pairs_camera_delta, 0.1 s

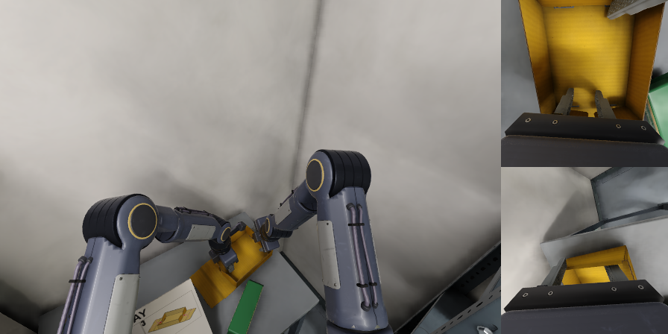R 32 274 873, -24 44 86, 32 88 -36, 70. L -83 347 820, 8 74 66, 59 50 -63, 40. Base. Camera 794, 0 -79 -62

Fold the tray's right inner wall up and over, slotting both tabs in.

R: position x=+3 y=-2 z=-3 rotation rx=+3.9 ry=-1.4 rz=+3.4 grip=-1 | L: position x=-1 y=+8 z=+5 rotation rx=+0.1 ry=+0.4 rz=+0.3 | base forward=+0 left=+0 turn_left=+0.0
